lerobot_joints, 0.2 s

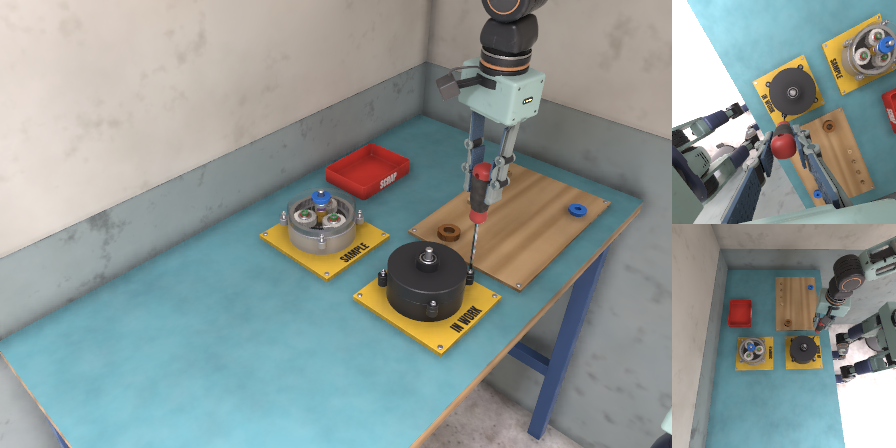R joints -15 11 -11 112 3 57 -76, 445 38 1098, 0 0 -100, 98 -20 0, 31. Torso joints 417. Base. Camera 83 720 1583, 56 -57 -60, -72 -70 -1
{"j1.pos": -15.1, "j2.pos": 11.3, "j3.pos": -11.3, "j4.pos": 111.6, "j5.pos": 2.9, "j6.pos": 57.2, "j7.pos": -76.1, "grip.pos": 22, "t1.pos": 417.2, "forward.pos": 0.0, "left.pos": 0.0, "turn_left.pos": 0.0}

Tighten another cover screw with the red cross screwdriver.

{"j1.pos": -11.7, "j2.pos": 10.9, "j3.pos": -7.4, "j4.pos": 112.0, "j5.pos": 1.8, "j6.pos": 57.0, "j7.pos": -104.1, "grip.pos": 0, "t1.pos": 417.2, "forward.pos": 0.0, "left.pos": 0.0, "turn_left.pos": 0.0}
